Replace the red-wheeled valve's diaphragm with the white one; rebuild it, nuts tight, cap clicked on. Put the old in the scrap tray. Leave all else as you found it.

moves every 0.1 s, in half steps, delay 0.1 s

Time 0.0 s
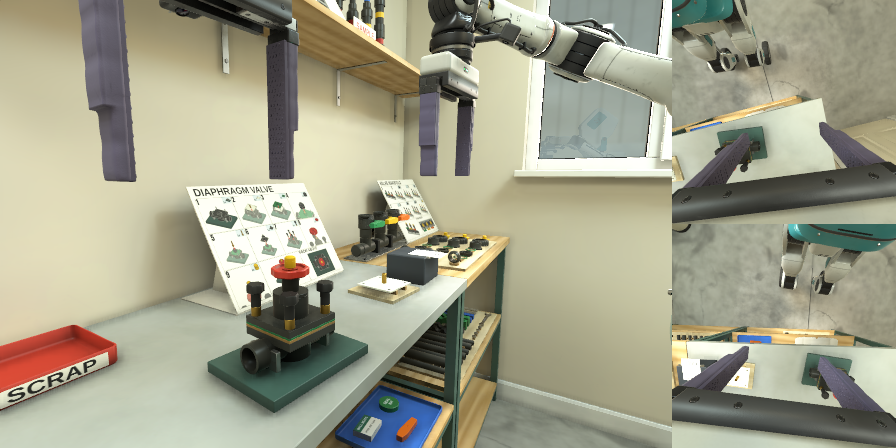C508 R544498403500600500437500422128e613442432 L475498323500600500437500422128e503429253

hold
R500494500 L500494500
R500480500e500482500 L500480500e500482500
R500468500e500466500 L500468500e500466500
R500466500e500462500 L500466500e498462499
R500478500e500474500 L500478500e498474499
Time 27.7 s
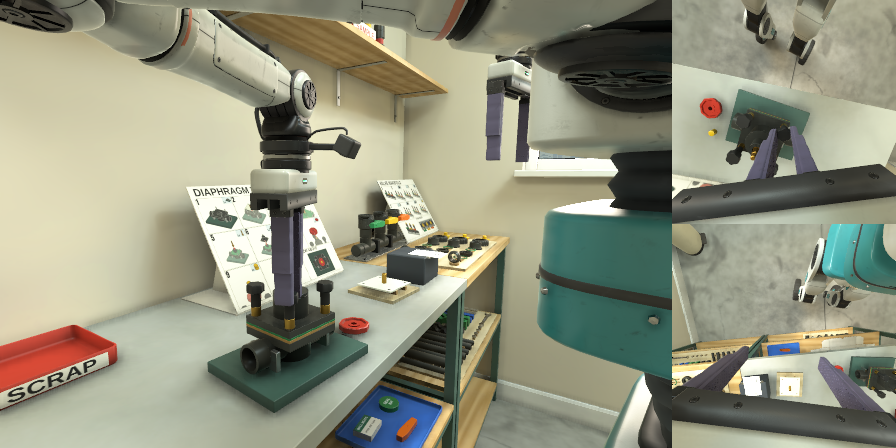C508 R584491436500600500427500432128e654448447 L482540371499600499489499401024e458465301

L500498500501380498500e499496494
L500498500501388498510
L500500500503432500508
L500500500503486500500
L500500500500548500500
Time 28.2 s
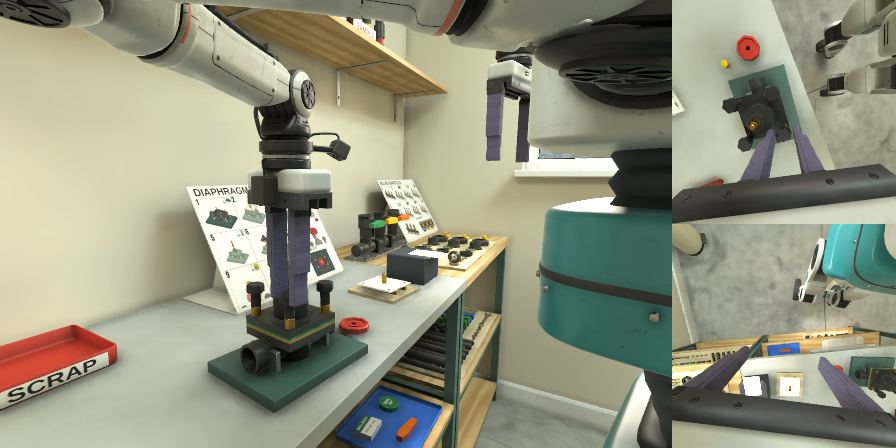C508 R584491436500600500427500432128e654448447 L482540371500600500568500427034e458465301

L500500500500594500500e502496504
L502500501500614500500
L500498500500618500500
L501500498500620500500
L500500500500620500500e500500500
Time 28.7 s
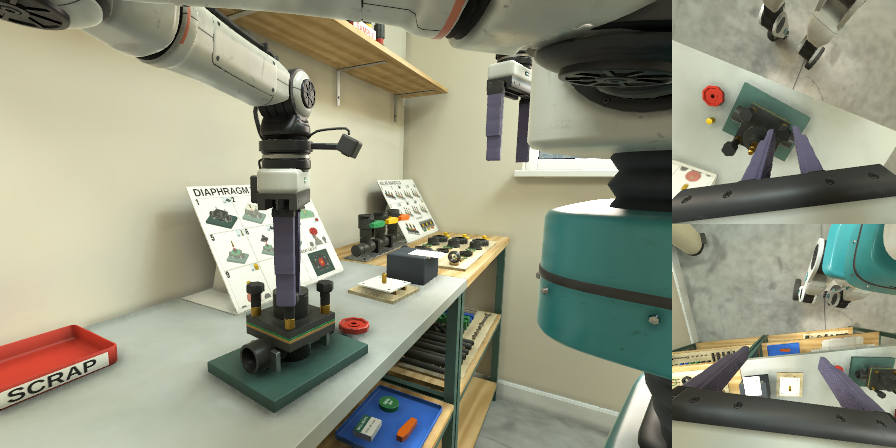C508 R584491436500600500427500432128e654448447 L482540371500600500484500401032e458465300

L500500500500618500500
L500500500500618500500
L500502500499618502500e498502499
L500502500500618503500
L500500500502620501500
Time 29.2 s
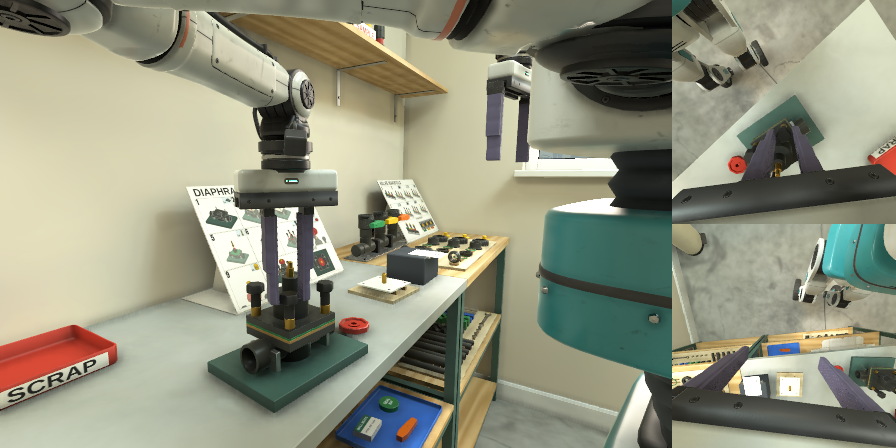C508 R584491436500600500427500432128e654448447 L482540371500600500404500471032e458466300

L500500500500620500500e500498497
L500500500500618500500
L499498502500618500500
L500500500499618502500
L500500500500618503500e500500503
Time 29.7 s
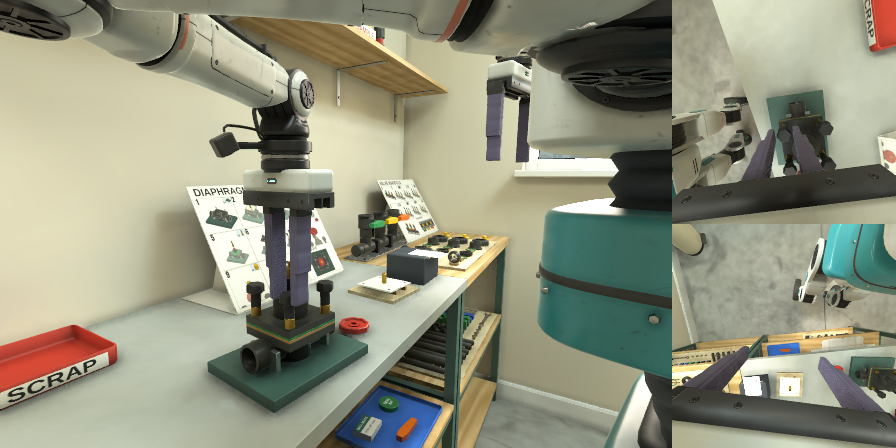C508 R584491436500600500427500432128e654448447 L482540371500600500432500573032e458467300

L500500500500618500500
L500500500500618500500
L500502500500620500500e500498500
L500500500500620500500
L500498500500618500500
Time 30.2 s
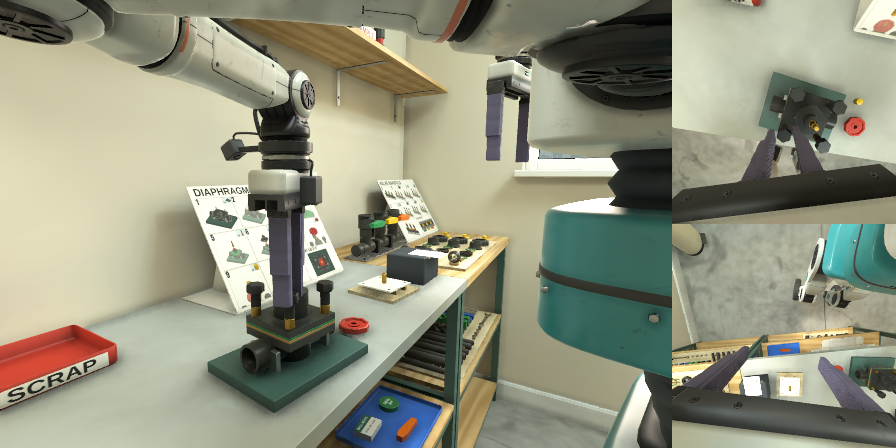C508 R584491436500600500427500432128e654448447 L482540371500600500536500593032e458467300

L501500498500618500500
L500502500500618500500e500498500
L500500500502610501484
L500498500502570501500
L500500500500528500500
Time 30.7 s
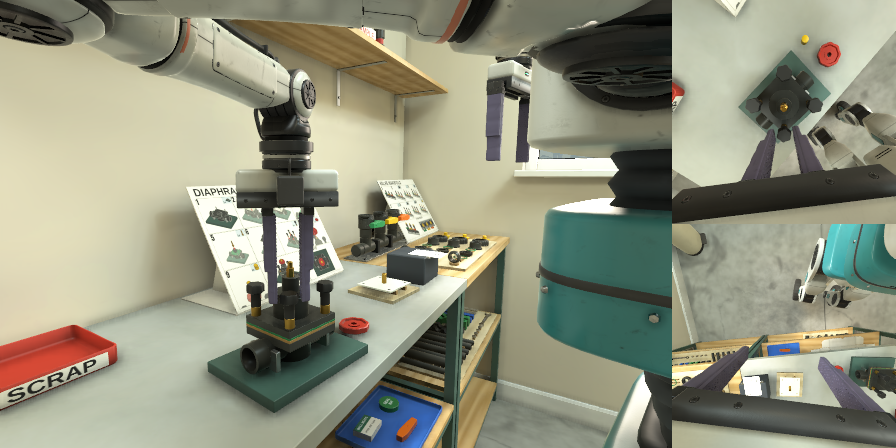C508 R584491436500600500427500432128e654448447 L482540371500600500599500517032e458467300

hold
hold
L500500500500500500491
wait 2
L499500502500450500500
L499500502501400498500e502494501
L499500502501382498500
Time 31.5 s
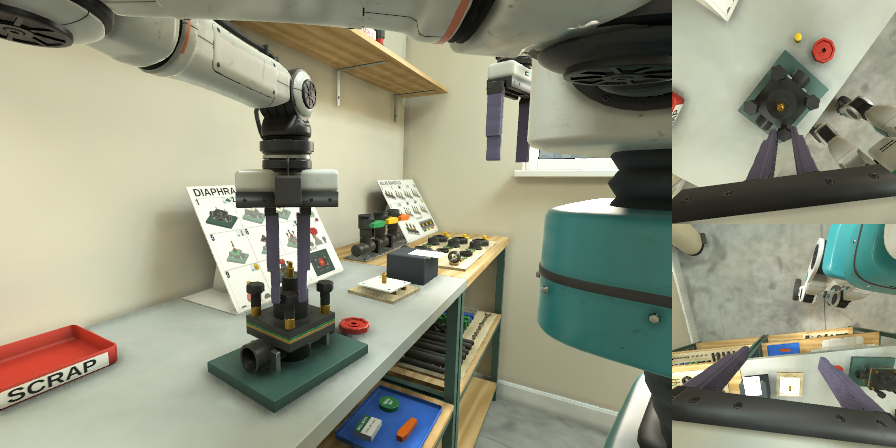C508 R584491436500600500427500432128e654448447 L482540371500600500597500525024e458468300

L499500502501380498500
L499500502501380498500
L499500502501380498500e500496497
L497500500501382498500
L497500500501382498500
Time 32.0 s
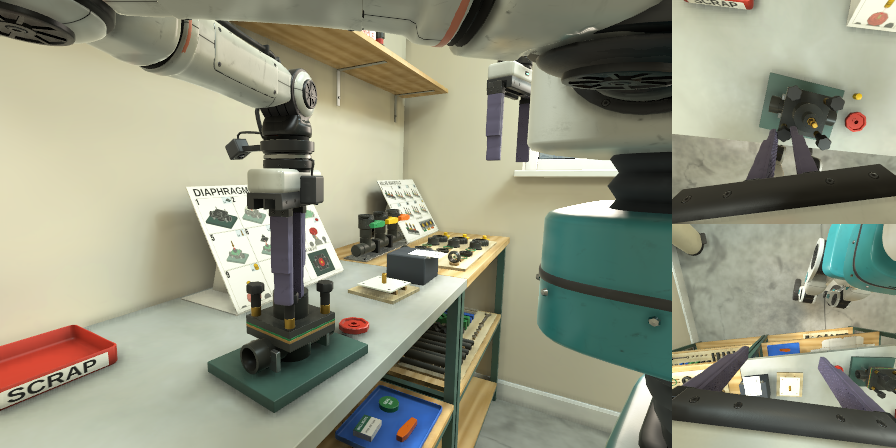C508 R584491436500600500427500432128e654448447 L482540371500600500520500598024e458467301

L498500499501380498500e501496498
L498500499500380500500
L498500499500380500500
L498500499500380500500
L498500499500380500500e500496497
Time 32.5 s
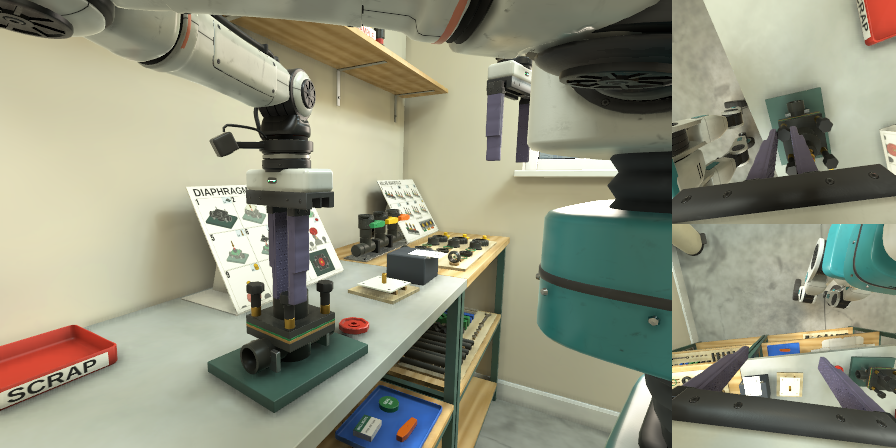C508 R584491436500600500427500432128e654449447 L482540371500600500421500561024e458467300

L498500499500382500500
L498500499500382500500
L498500499500380500500e500496497
L500500497500380500500
L501500498500380500500
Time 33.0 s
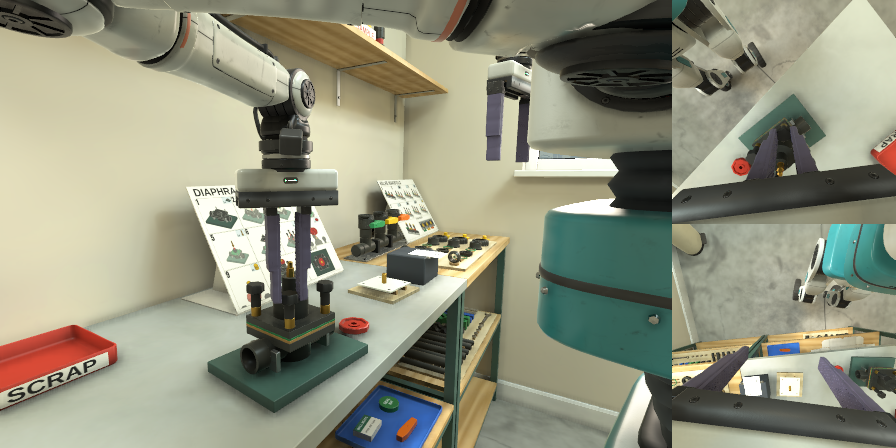C508 R584491436500600500427500432128e654448447 L482540371500600500410500456024e458466300

L501500498500382500500e500494497
L501500498500382500500
L501500498500380500500
L500500500500380500500e500496500
L500500500500382500500
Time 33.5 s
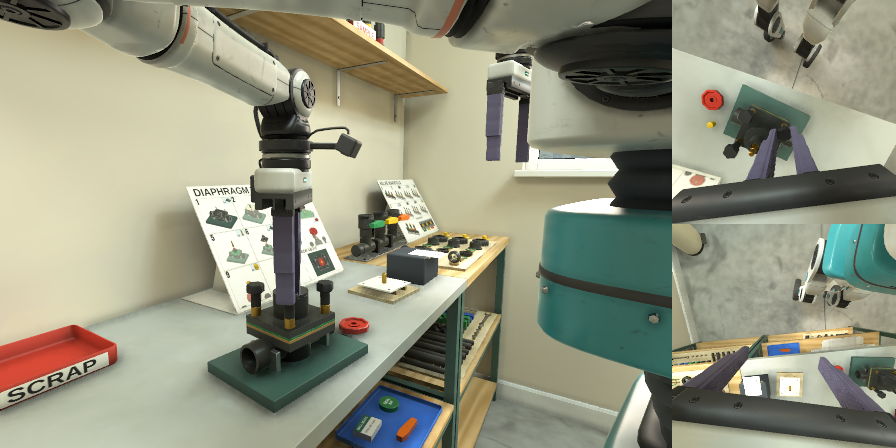C508 R584491436500600500427500432128e654448447 L482540371500600500501500400024e458465300

L500500500500390500510
L500500500500432500508
L500500500500484500500
L500500500500546500500e500498497
L500500500500594500500
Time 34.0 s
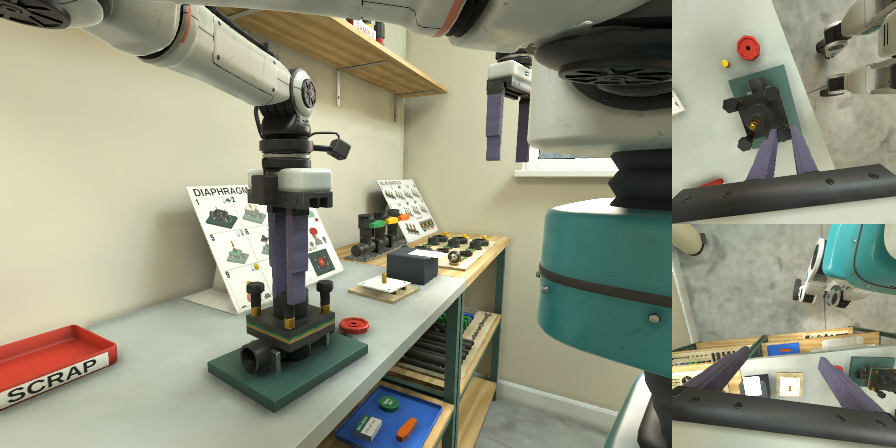C508 R584491436500600500427500432128e654448447 L482540371500600500567500426025e458465301

L500500500500616500500e500498497
L500500500500618500500
L500500500500618500500
L500502500500620500500e500502500
L500500500500620500500
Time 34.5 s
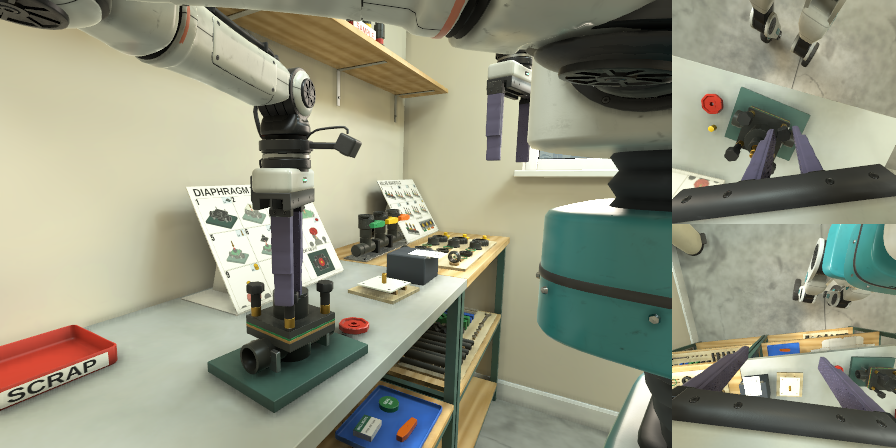C508 R584491436500600500427500432128e654448447 L482540371500600500474500404032e458466300

L500500500499618502500
L500500500499618502500
L500500500500618500500e500500500
L500500500500618500500
L500500500500618500500
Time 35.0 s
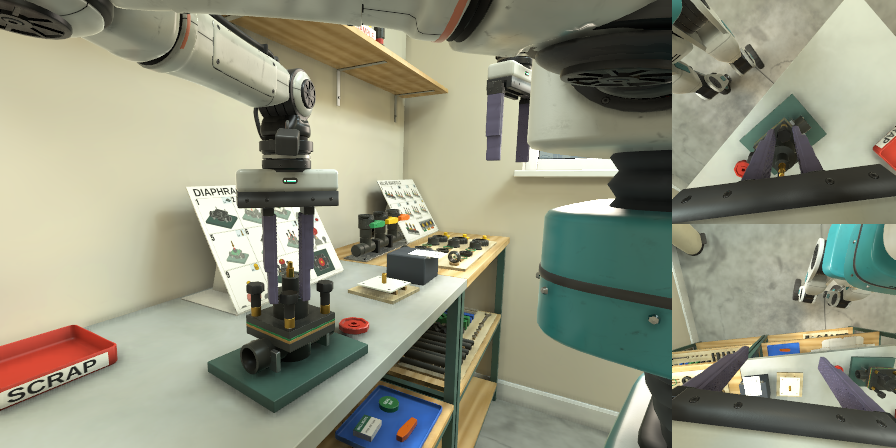C508 R584491436500600500427500432128e654448447 L482540371500600500402500481032e458466300

L500502500500620500500e500500500
L499500502502620501500
L500498500502618501500
L500500500500618500500e500500500
L500500500500618500500
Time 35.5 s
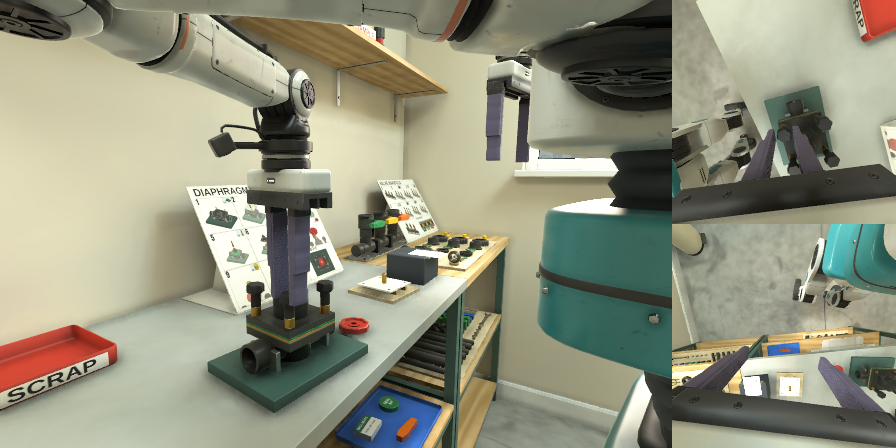C508 R584491436500600500427500432128e654448447 L482540371500600500440500580032e458467300

L500500500500618500500
L500500500502620501500e500500497
L500500500502620501500
L500500500499618502500
L500500500499618502500
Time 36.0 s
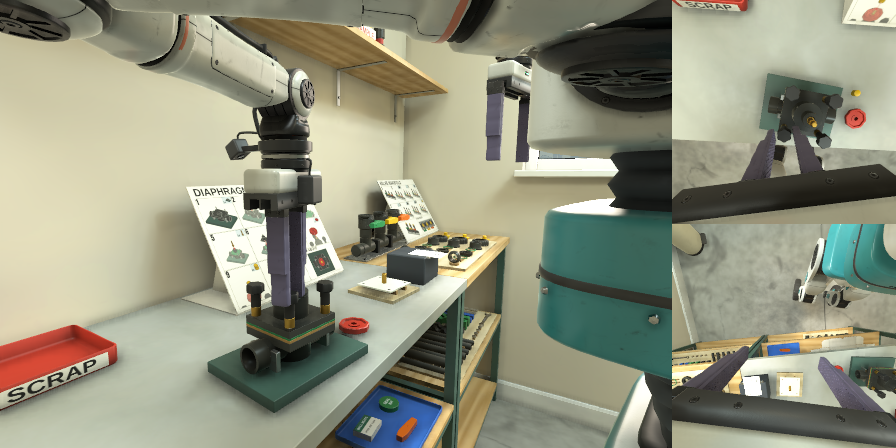C508 R584491436500600500427500432128e654448447 L482540371500600500546500589032e458467300

L500502500500618500500e500500500
L500500500501610498484
L500500500500570500500
L500500500500528500500
hold
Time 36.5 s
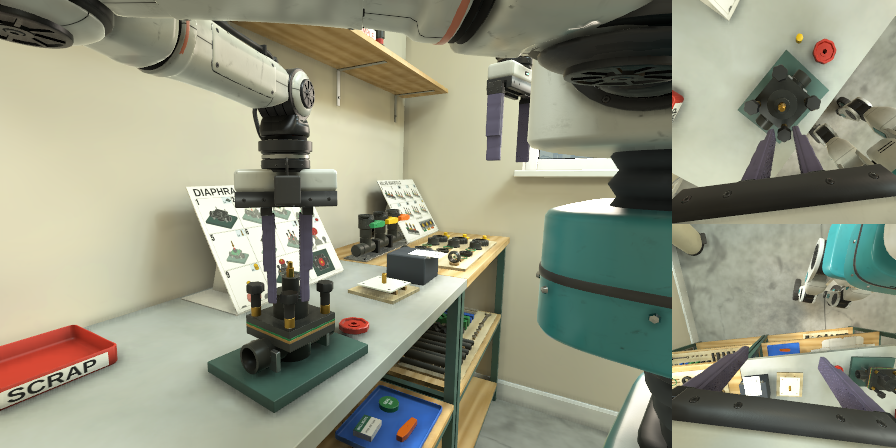C508 R584491436500600500427500432128e654448447 L482540371500600500599500514032e458468300

hold
hold
hold
hold
L500500500500450500500
L500500500500400500500e500494497
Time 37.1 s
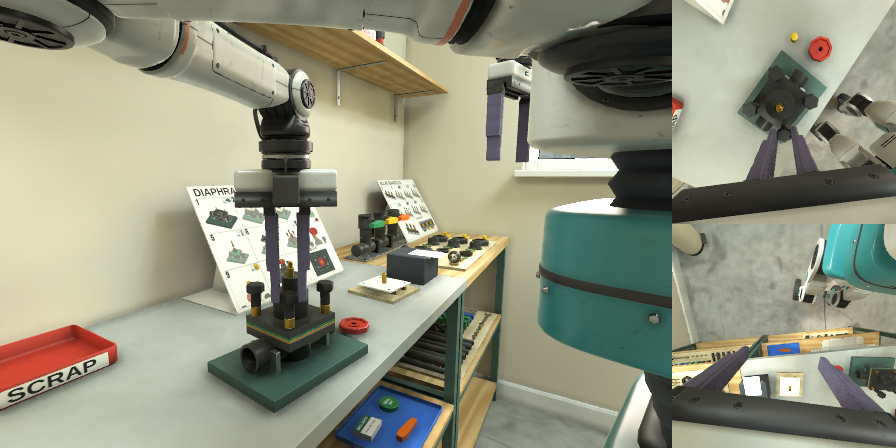C508 R584491436500600500427500432128e654448447 L482540371500600500599500515024e458468300

L500500500500382500500
L500500500500382500500
L500500500500380500500e500496500
L500500500500380500500
L500500500500382500500
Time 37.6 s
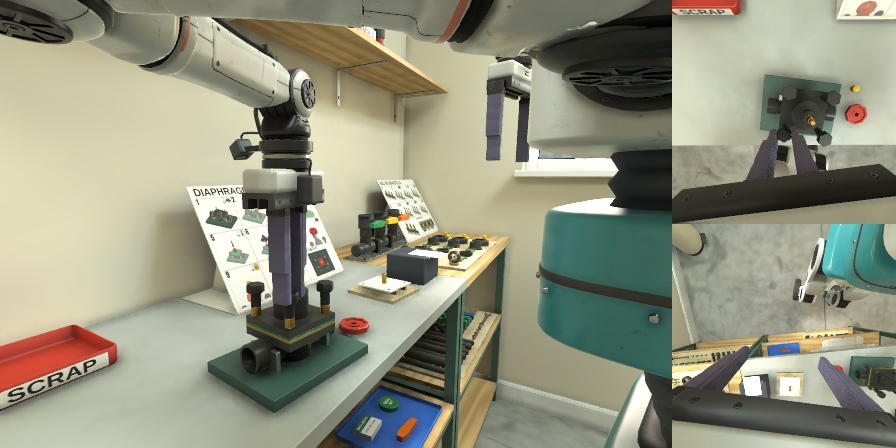C508 R584491436500600500427500432128e654448447 L482540371500600500531500595024e458467300

L500500500500382500500e500498500
L500500500500380500500
L500500500501380498500e502494501
L500500500501380498500
L500500500500380500500
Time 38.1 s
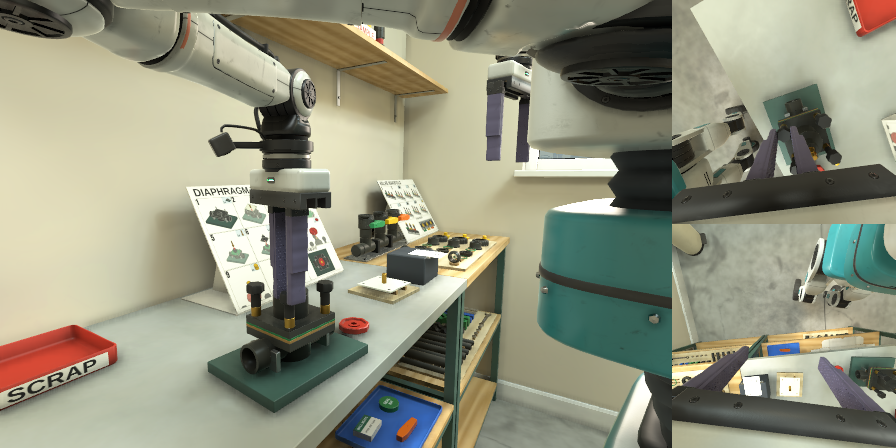C508 R584491436500600500427500432128e654448447 L482540371500600500428500570024e458466300

L500500500500382500500
L500500500501382498500e502494501
L500500500501380498500
L500500500500380500500
L500500500501380498500
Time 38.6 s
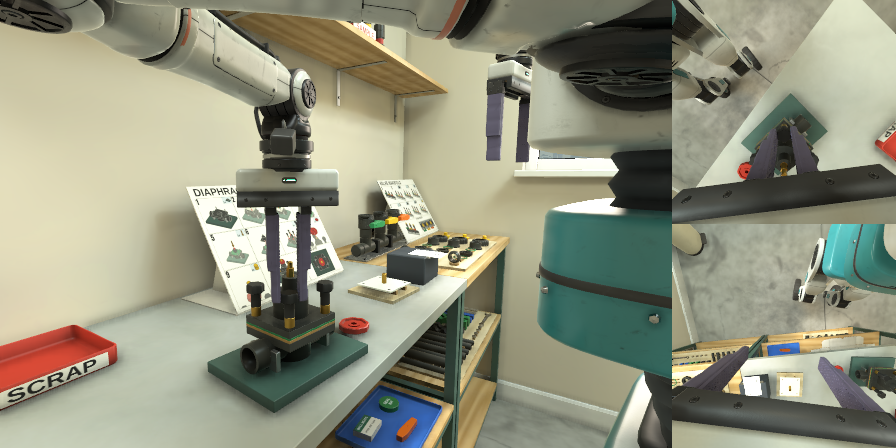C508 R584491436500600500427500432128e654448447 L482540371500600500406500466024e458466301

L500500500501380498500e501492498
L500500500500382500500
L500500500501382498500
L500500500501380498500
L500500500501380498500e499496494
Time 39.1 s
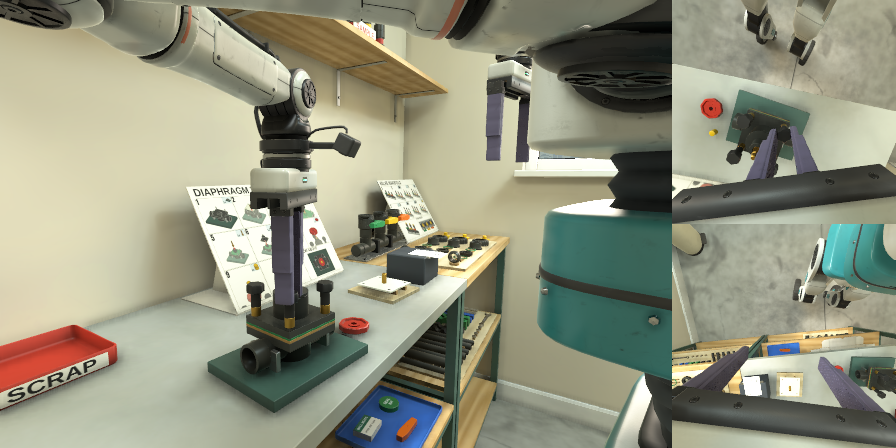C508 R584491436500600500427500432128e654448447 L482540371500600500489500401024e458465301

L500500500501380498500
L500500500500390500510
L500500500500432500508
L500500500501484498500
L500500500500546500500e500496497
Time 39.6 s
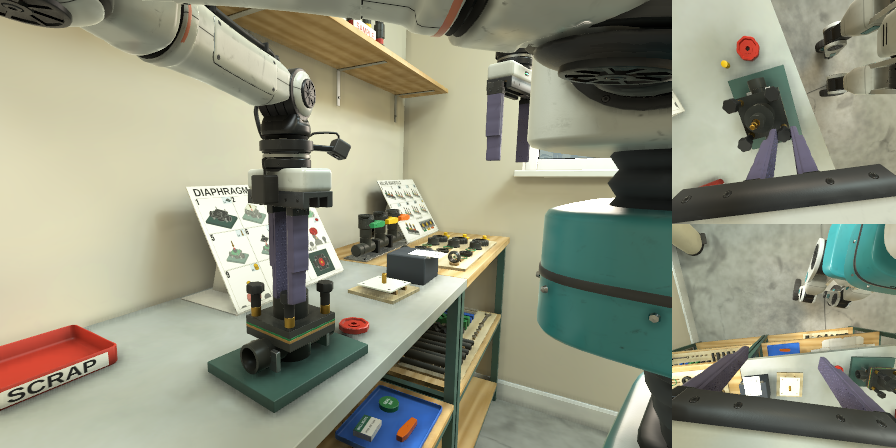C508 R584491436500600500427500432128e654448447 L482540371500600500568500427028e458465301

L500500500502596501500
L500500500500616500500
L498500499500618500500e500504500
L500500500500618500500
L500500500500618500500e500498500
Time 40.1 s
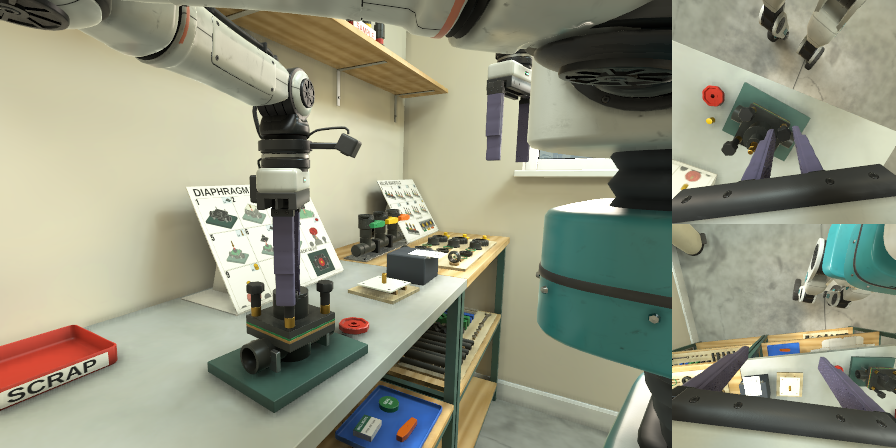C508 R584491436500600500427500432128e654448447 L482540371500600500484500401032e458465300

L500500500500620500500
L500500500502620501500
L500500500502618501500
L500500500499618502500e500496503
L499500502499618502500
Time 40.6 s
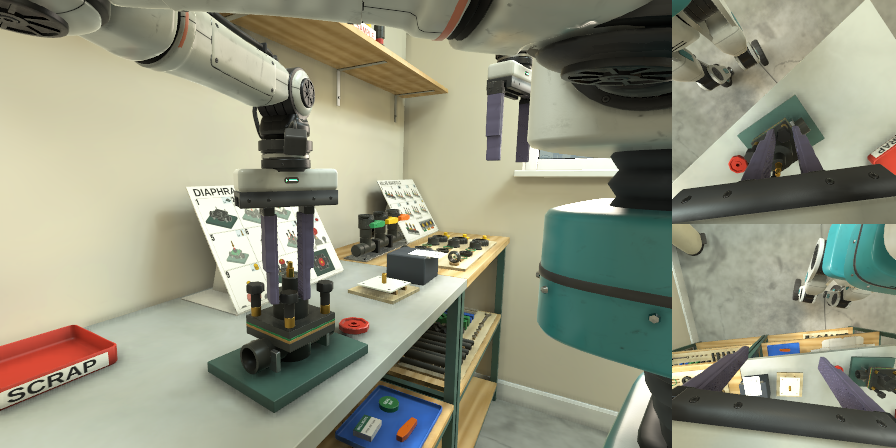C508 R584491436500600500427500432128e654448447 L482540371500600500404500471032e458467300

L500500503500618500500
L500502500500620500500
L500500497500620500500e500502500
L500500500502618501500
L500500500502618501500e500498497
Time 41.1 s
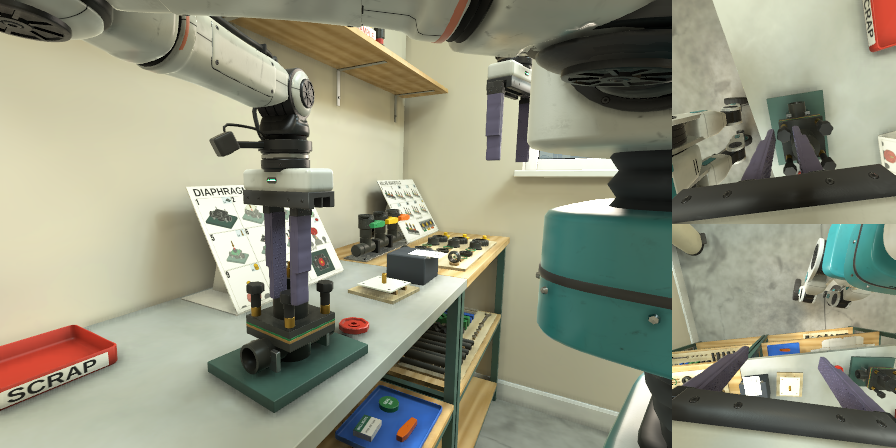C508 R584491436500600500427500432128e654448447 L482540371500600500432500573032e458467300

L500500500500618500500
L500500500500618500500
L500502500500618500500e500500500
L500500500502620501500
L500498500502620501500
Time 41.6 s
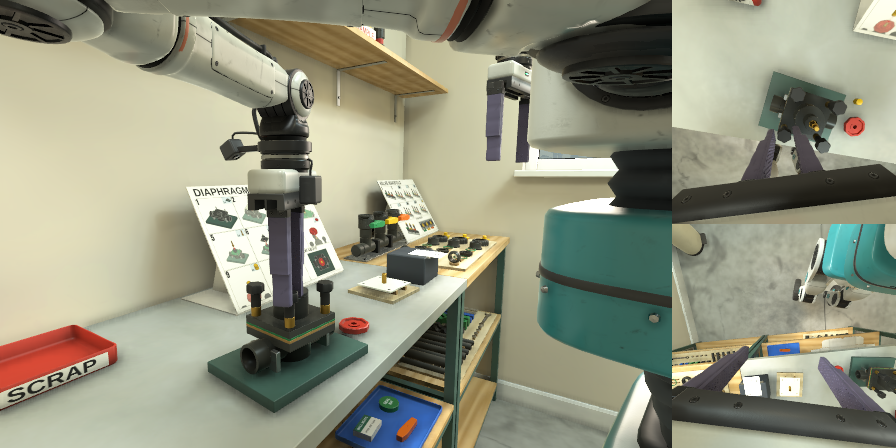C508 R584491436500600500427500432128e654448447 L482540371501600500535500594032e458467300

L500500500499618502500
L500500500499618502500e501498506
L500500500500610500483
L500500500501570498500
L500500500501528498500
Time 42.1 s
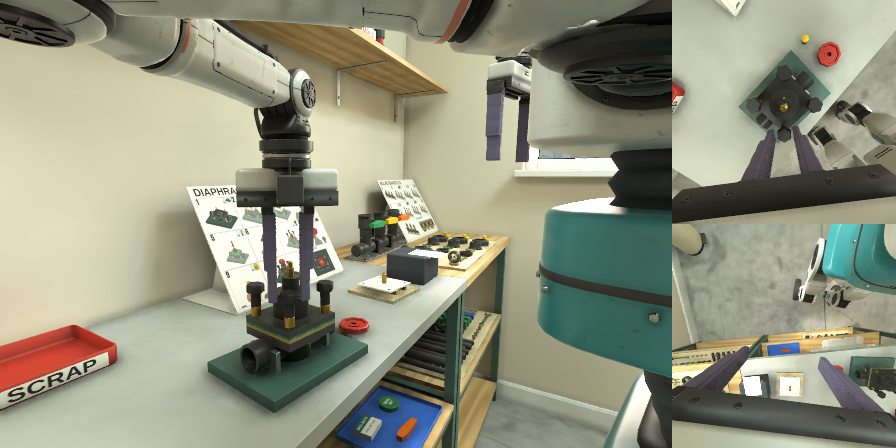C508 R584491436500600500427500432128e654448447 L482540371500600500599500517032e458468300

hold
hold
hold
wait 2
L500500500499450502500
L500500500500400500500e502492504
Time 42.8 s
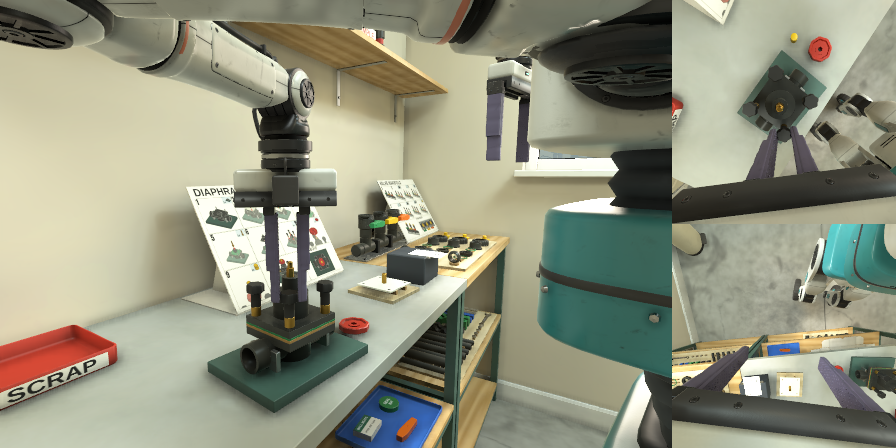C508 R584491436500600500427500432128e654448447 L482540371500600500599500515025e458468300

L500500500500382500500
L500500500500382500500
L500500500500380500500
L500500500500380500500e500498503
L500500500500382500500
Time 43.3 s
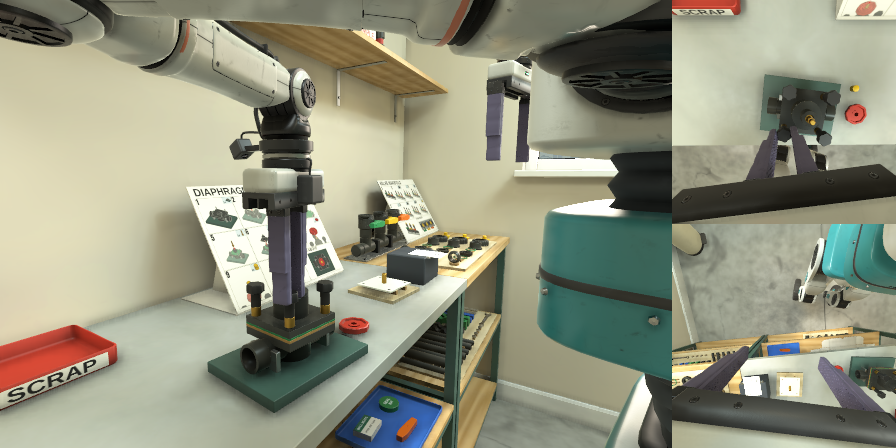C508 R584491436500600500427500432128e654448447 L482540371500600500531500595025e458468300

L500500500498382499500e500492500
L500500500498380499500
L500500500500380500500
L498500499501380498500
L498500499501380498500e502494501
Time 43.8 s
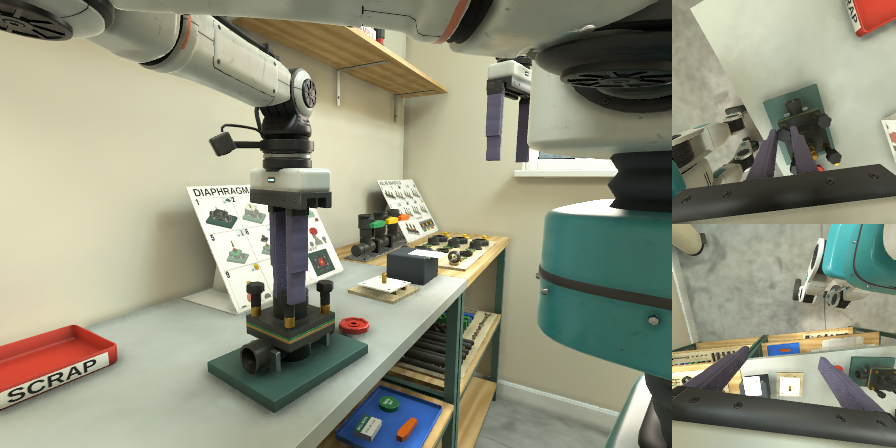C508 R584491436500600500427500432128e654448447 L482540371500600500428500570025e458467300

L500500500500380500500
L500500500500382500500
L500500500501382498500
L500500500501380498500e502494501
L500500500501380498500
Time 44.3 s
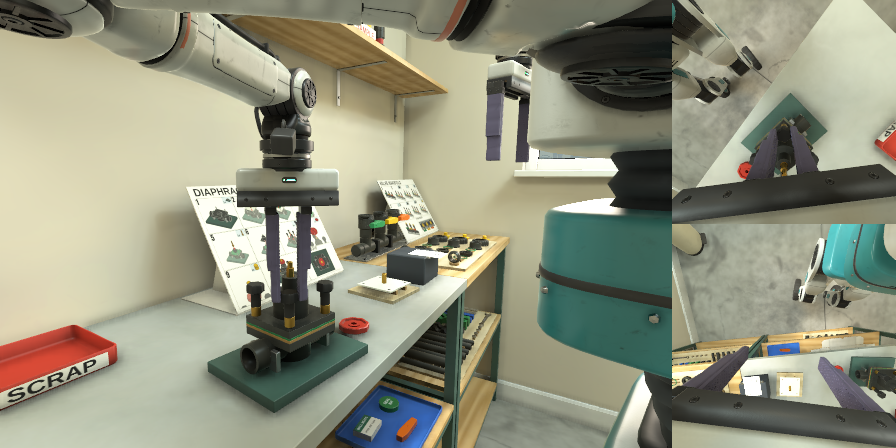C508 R584491436500600500427500432128e654448447 L482540371499600500406500466025e458466300

L500500500501380498500
L500500500501382498500e500498497
L500500500501382498500
L500500500501380498500
L500500500501380498500e501494498
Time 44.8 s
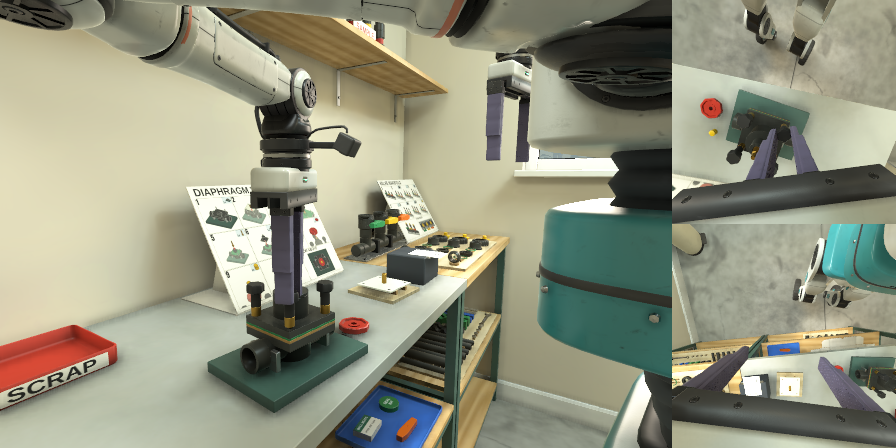C508 R584491436500600500427500432128e654448447 L482540371499600499489499401025e458465301

L500500500501380498500
L500500500501390498510
L500500500503432500508
L500500500502484501500
L500500500500546500500
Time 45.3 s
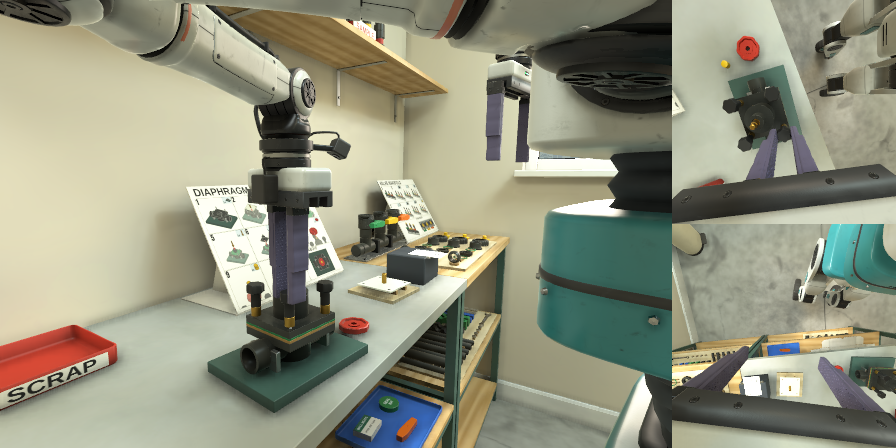C508 R584491436500600500427500432128e654448447 L482540371500600500568500427030e458465301

L500500500501596498500e500502497
L500500500501616498500
L500500500502618501500e500498497
L500500500502618501500
L500500500500618500500
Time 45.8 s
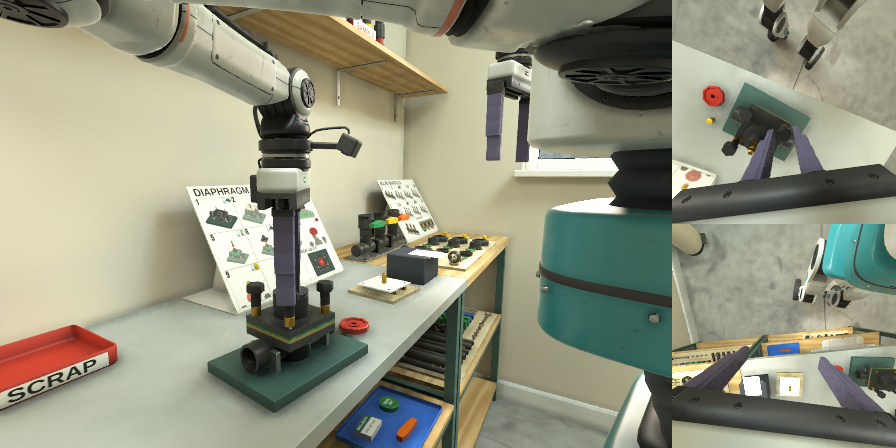C508 R584491436500600500427500432128e654448447 L482540371500600500484500401033e458465300

L500500500499620502500
L500500500499620502500e500498503
L500500500500618500500
L499500502500618500500
L500500500500618500500e500498500
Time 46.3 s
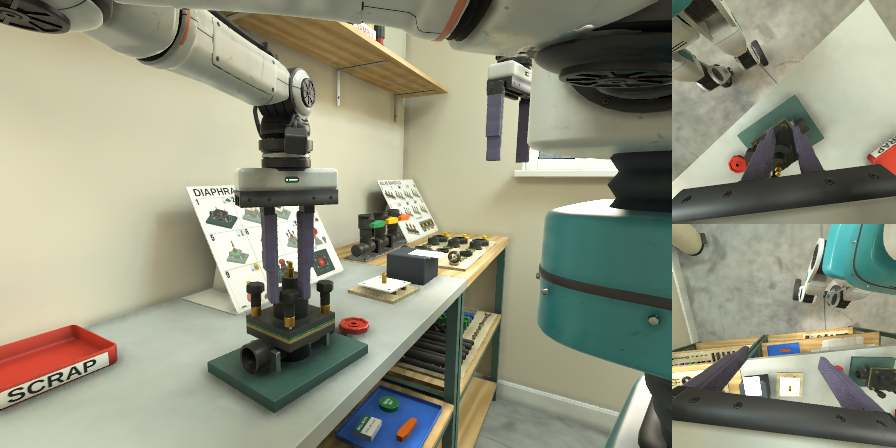C508 R584491436500600500427500432128e654448447 L482540371500600500404500470033e458466300

L500502500500618500500
L500500500502620501500
L500500500502620501500
L500500500499618502500e501498506
L500500500499618502500
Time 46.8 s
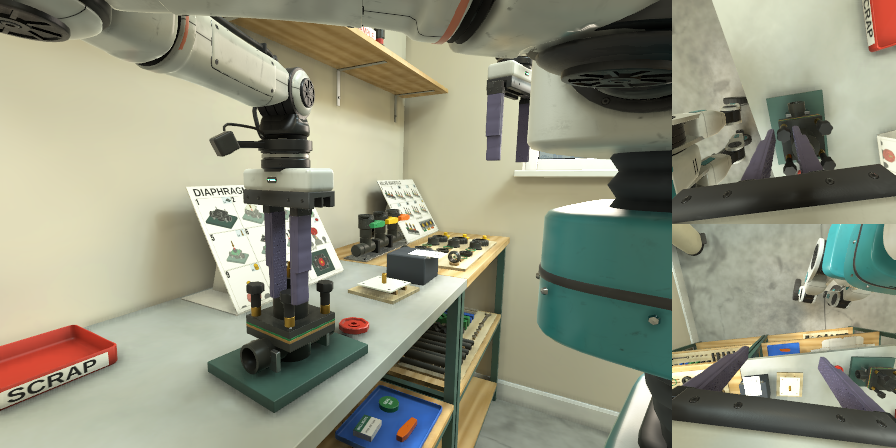C508 R584491436500600500427500432128e654448447 L482540371500600500432500573033e458467300

L500500500500618500500
L500500500500618500500e500502500
L500500500502618501500
L500500500500620500500
L498500499500620500500e500500497
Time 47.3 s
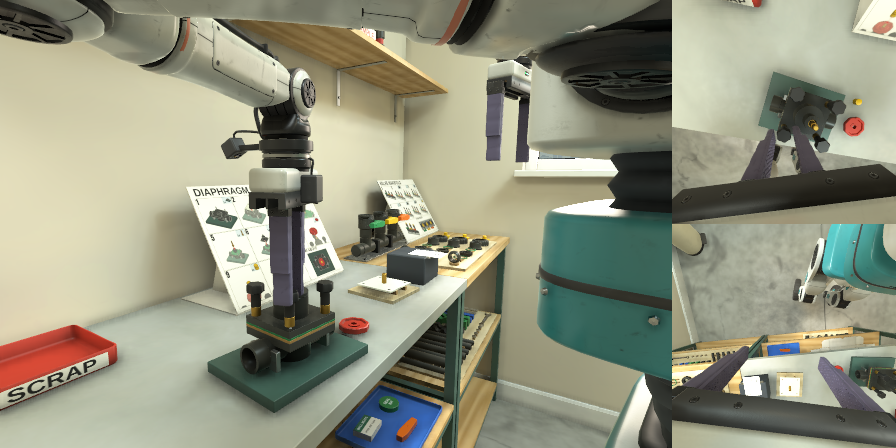C508 R584491436500600500427500432128e654448447 L482540371500600500535500594033e458467300

L500500500500618500500
L500500500500618500500
L502500501500610500483e500500503
L500500500500570500500
L500500500500528500500
